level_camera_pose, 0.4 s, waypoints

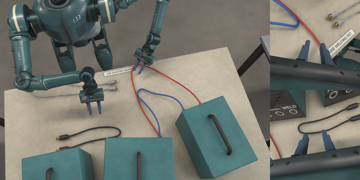R -217 1152 327, 7 78 -62, -99 0 -12, 36. L -7 1262 608, -43 71 -55, -80 -1 60, 28. Base. Camera 1323, -2 93 36, 100 2 0
R446788332507578438401500488036 L498815402457571445420499560028 B500500500

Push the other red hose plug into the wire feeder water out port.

L492825395457571444420499560028
